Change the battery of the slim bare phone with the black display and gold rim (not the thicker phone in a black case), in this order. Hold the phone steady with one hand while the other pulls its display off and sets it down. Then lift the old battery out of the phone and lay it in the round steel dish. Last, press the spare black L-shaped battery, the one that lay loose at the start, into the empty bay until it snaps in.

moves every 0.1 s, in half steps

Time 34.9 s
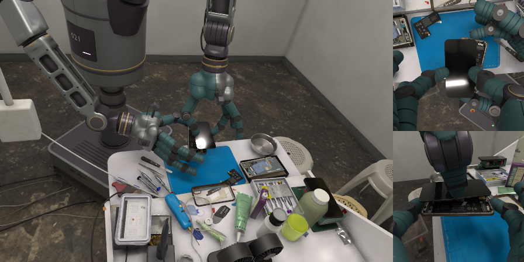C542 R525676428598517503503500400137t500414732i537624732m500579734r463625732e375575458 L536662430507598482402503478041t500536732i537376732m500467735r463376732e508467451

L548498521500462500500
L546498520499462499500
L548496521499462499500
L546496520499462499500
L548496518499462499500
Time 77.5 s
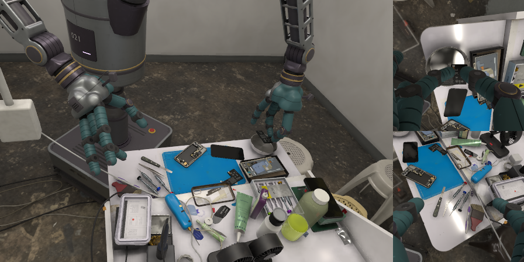C542 R470657404573564476480487403149t500410732i537664706m500587734r463664707e340519460 L611677451504598479520479404010t500518732i537376732m500480735r463376732e544501457

L500498503
L501498501
L501498501
L501498501
hold
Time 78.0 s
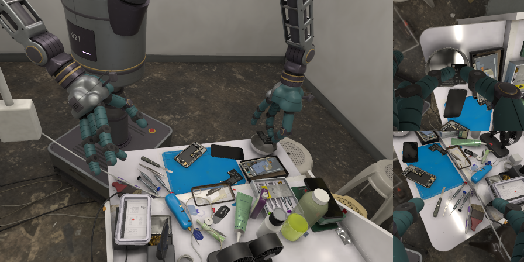C542 R470657404573564476480487403149t500410732i537664706m500587734r463664707e340519460 L612677451504598480520479404010t500518732i537376732m500480735r463376732e544501457

hold
hold
L499508499
L499522496
L500528494
L502524496
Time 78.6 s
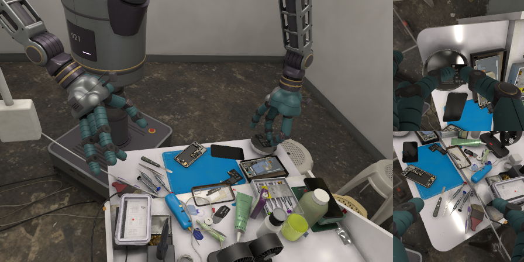C542 R470657404573564476480487403149t500410732i537664706m500587734r463664707e340519460 L612682450504598480520479404010t500518732i537376732m500480735r463376732e545505456

L499516499
L497512500
L497510503
L497510503
L500510503
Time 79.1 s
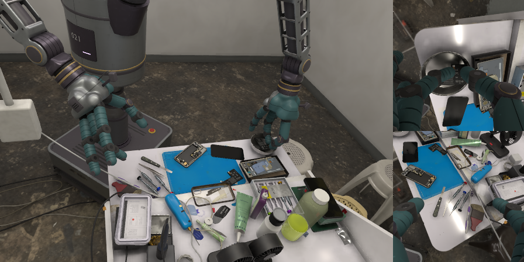C542 R470657404573564476480487403149t500410732i537664706m500587734r463664707e340519460 L612686449504598480520479404010t500518732i537376732m500480735r463376732e546508456

L500508503
L500506503
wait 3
L499504501
hold
L499502501
L497496503
